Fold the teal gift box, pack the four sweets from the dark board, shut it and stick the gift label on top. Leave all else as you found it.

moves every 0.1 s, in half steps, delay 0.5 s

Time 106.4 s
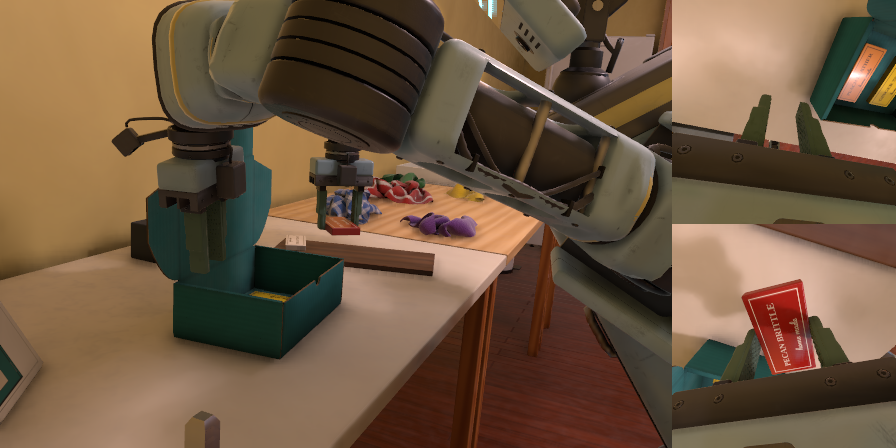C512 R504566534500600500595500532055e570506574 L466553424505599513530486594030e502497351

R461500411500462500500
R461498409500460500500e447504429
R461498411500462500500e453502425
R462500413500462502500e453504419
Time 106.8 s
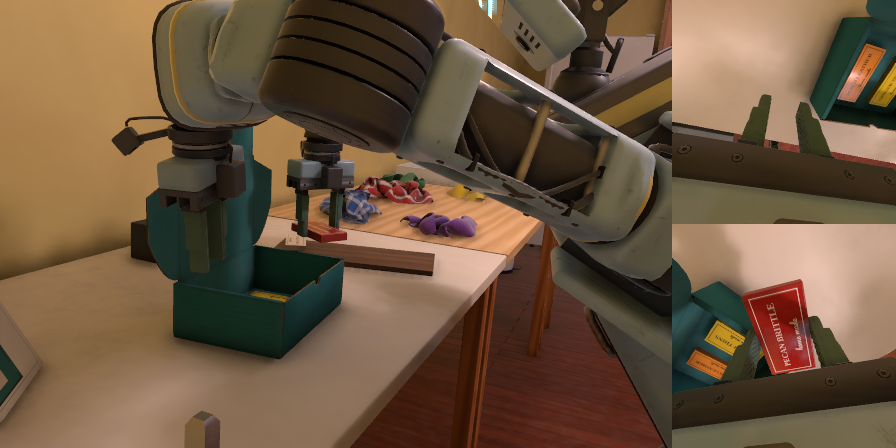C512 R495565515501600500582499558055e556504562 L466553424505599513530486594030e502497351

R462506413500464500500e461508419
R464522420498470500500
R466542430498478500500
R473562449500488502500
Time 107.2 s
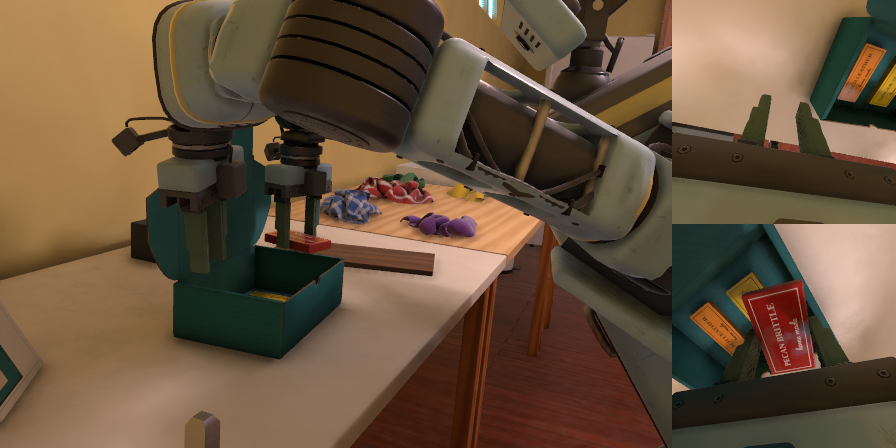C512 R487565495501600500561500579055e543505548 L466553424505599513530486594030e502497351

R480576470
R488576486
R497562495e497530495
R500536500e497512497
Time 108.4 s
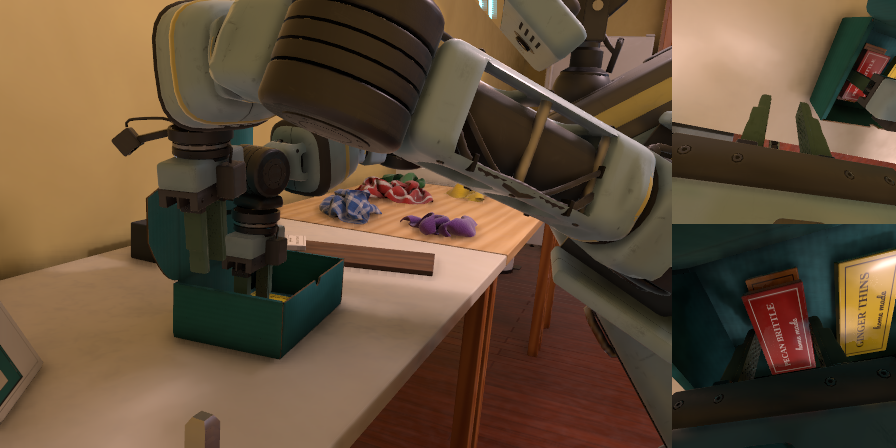C512 R474586469500600500534500594055e530519521 L466553424505599513530486594030e502497351

R500494502500500500516
R500484502
R502462500
R502442500
R504424507500502500500
R509422520500506500500
R519438543500512500500e519460543
R529464567500518500500e529464567
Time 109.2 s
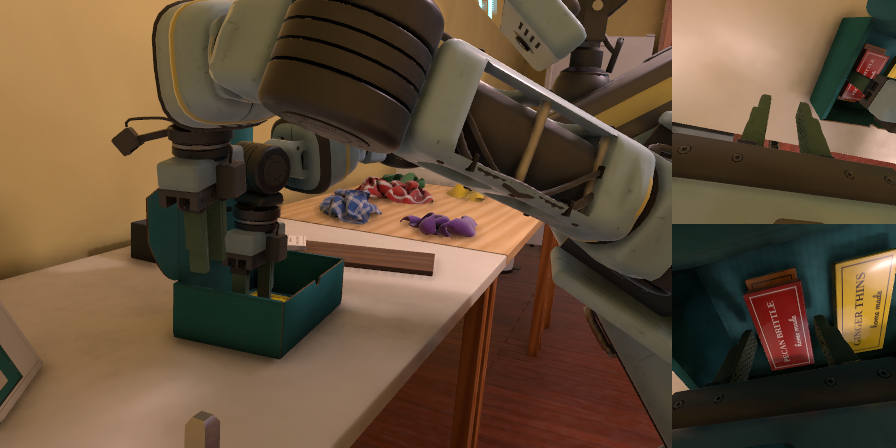C512 R474585469500600500534500594066e530518521 L466553424505599513530486594030e502497351

R538484585500524500500
R542496595500528498500
R545500600500528498500
R545500600500528500500e556492587
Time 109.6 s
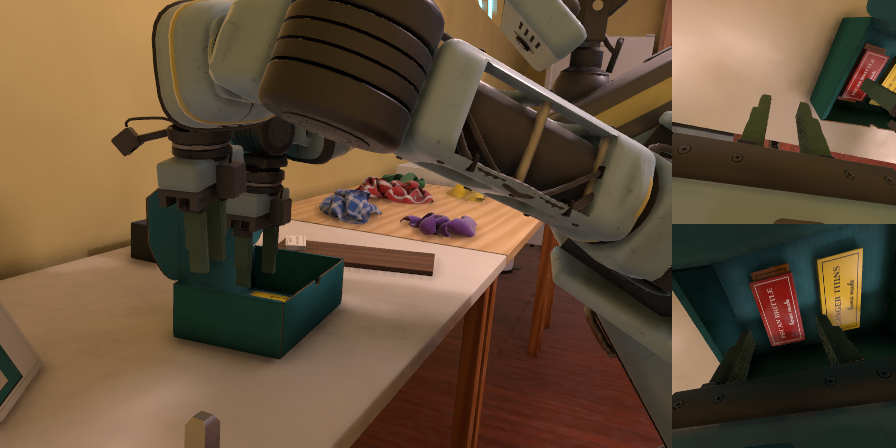C512 R475572470500600500535500594071e532511524 L466553424505599513530486594030e502497351

R545500600500530500500e561490580
R545498600500530498500
R543498599500528498500
R541500599500528500500
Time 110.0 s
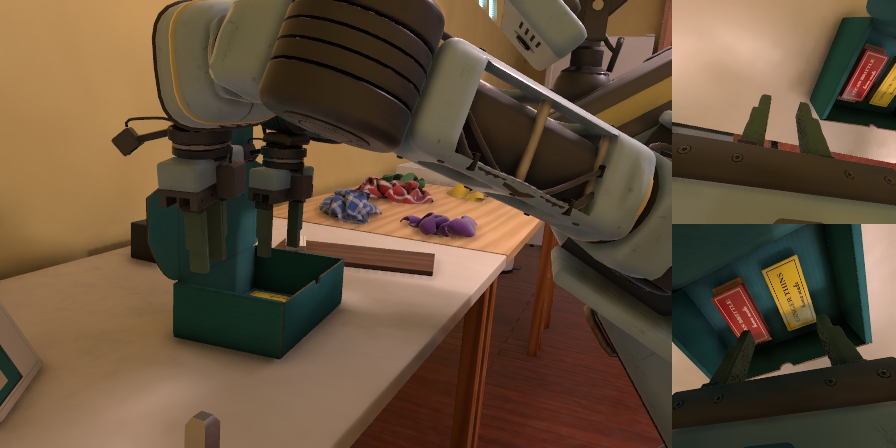C512 R483565488500600500551500586071e539506541 L466553424505599513530486594030e502497351

R539502600502528500500e568506557
R531502600502528500500e563502546
R510506600500528500500e547506534
R492510601500528498500e532512523
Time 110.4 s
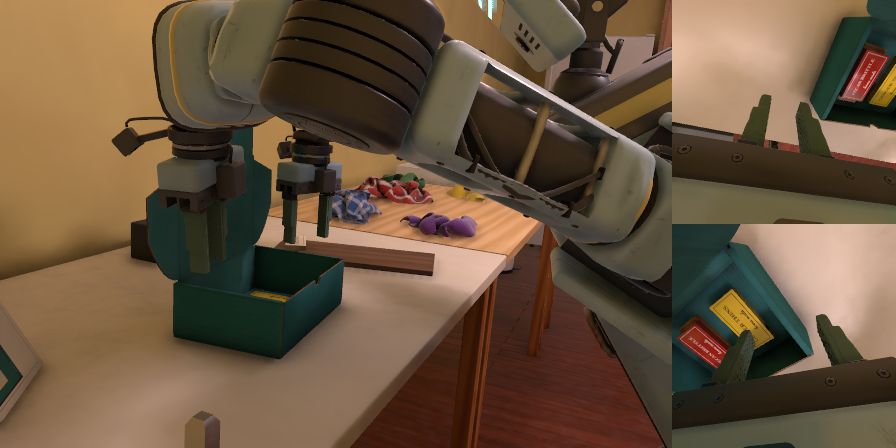C512 R493565510500600500568500573071e552505559 L466553424505599513530486594030e502497351

R475514601500528498500e513514511
R467516601500528500500e499518504
R463516600500528500500e491514498
R461516600500528500500e484512492
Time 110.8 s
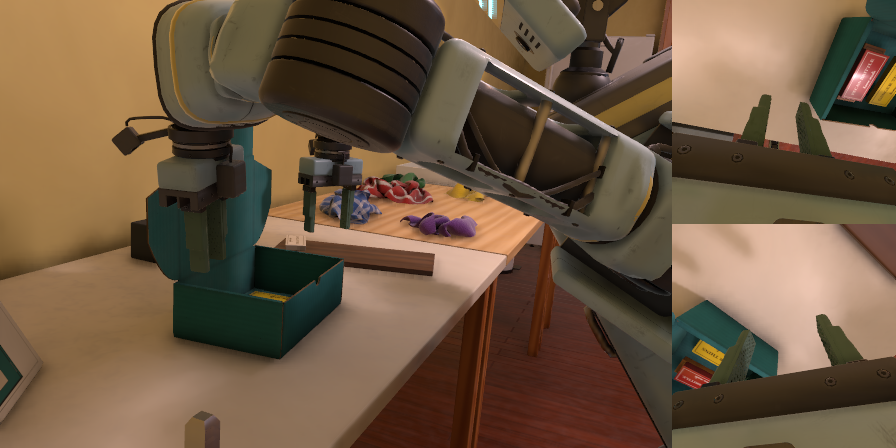C512 R500565529500600500581500559071e567506572 L466553424505599513530486594030e502497351

R461516600502528501500
R462516598502528501500
R463514594500526500500
R464512587500524500500
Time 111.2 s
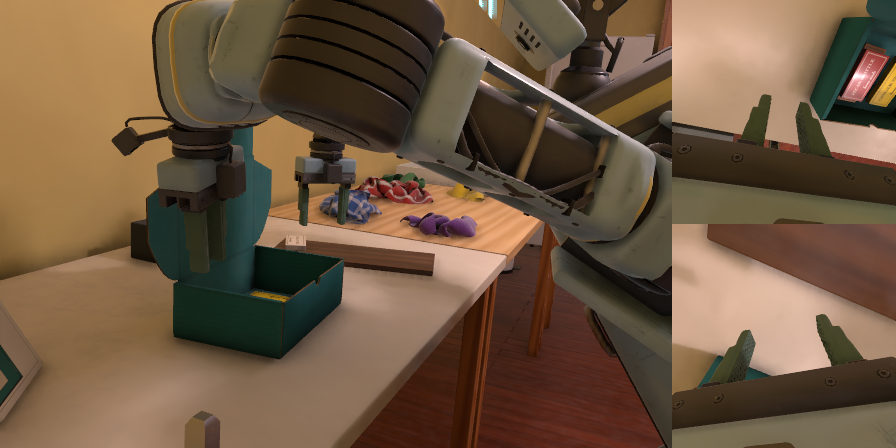C512 R497568553500600500592500538071e571509575 L466553424505599513530486594030e502497351

R474510560502518501500
R488504526502508501500
hold
hold
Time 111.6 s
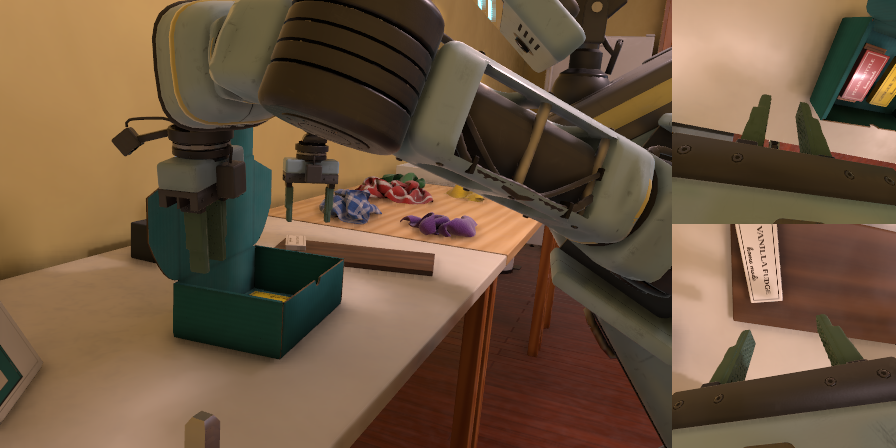C512 R489571575500600500598500518071e566513573 L466553424505599513530486594030e502497351

hold
hold
hold
R500502498
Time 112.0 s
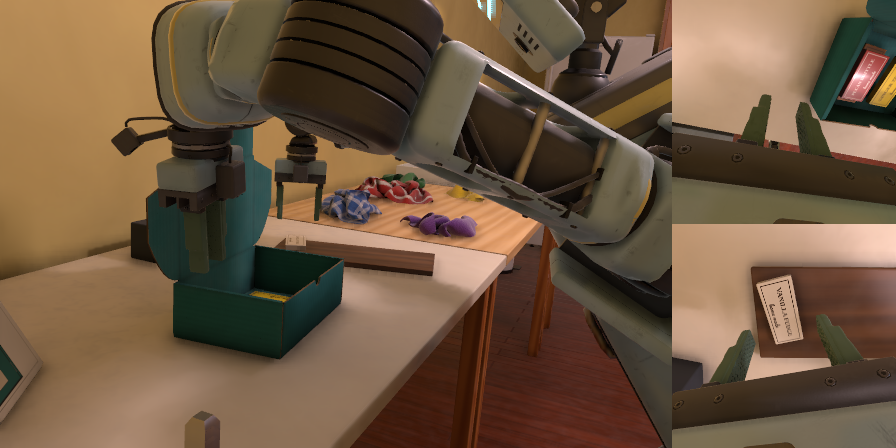C512 R484573588500600500600500505071e558516567 L466553424505599513530486594030e502497351

hold
hold
hold
R498534500500500500497
R497568503
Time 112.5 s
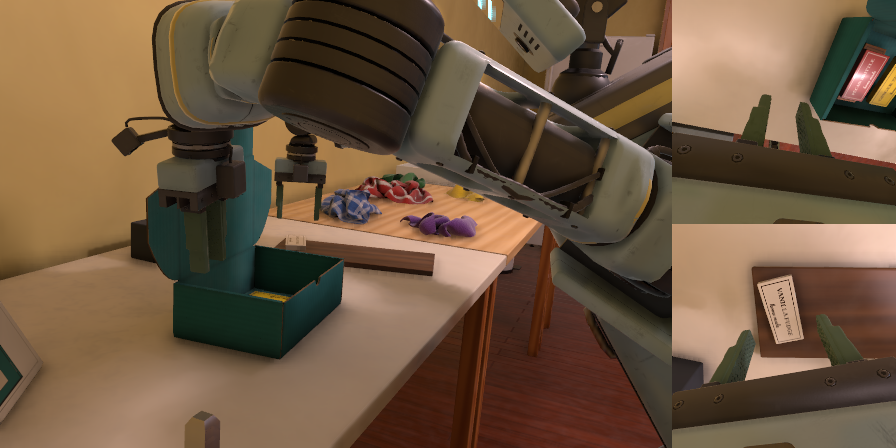C512 R483573588500600500600500505071e558516567 L466553424505599513530486594030e502497351

R497572503500498500497e495530497
R498550500e493518498
R500526498500500500497
hold
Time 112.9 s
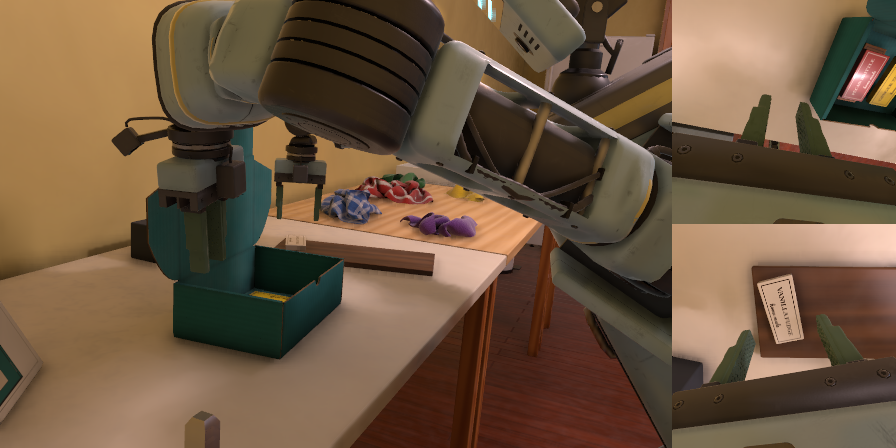C512 R483574588500600500600500505070e558516567 L466553424505599513530486594030e502497351

hold
R500498500500500500497
hold
R500500500500500500497
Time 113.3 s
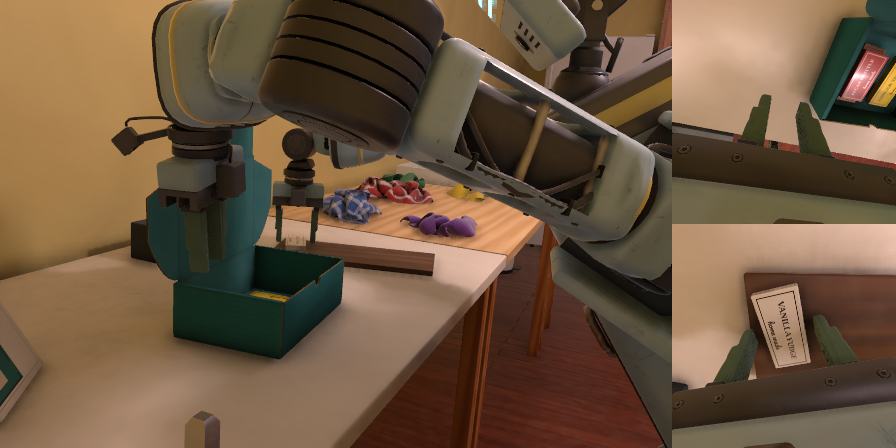C512 R483587588500600500600500506061e557522567 L466553424505599513530486594030e502497351

hold
R500500500500500500497
hold
R500500500500500500497
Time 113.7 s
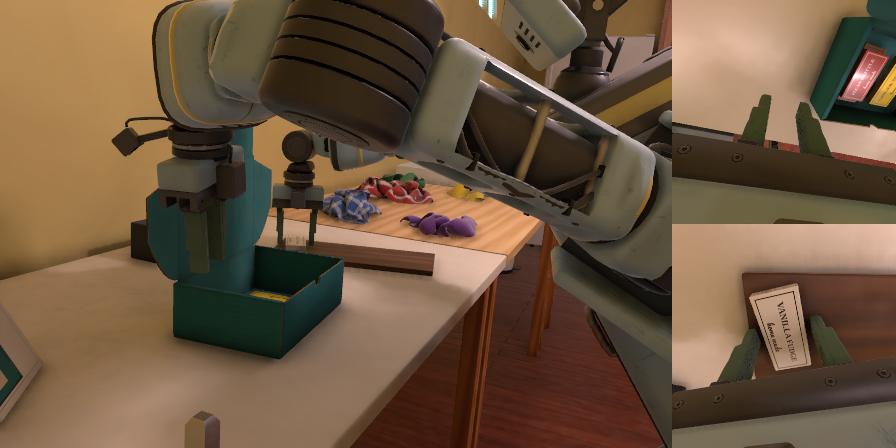C512 R483588588500600500600500506058e556523567 L466553424505599513530486594030e502497351

hold
R500500502500500500497
hold
R500500500500500500497
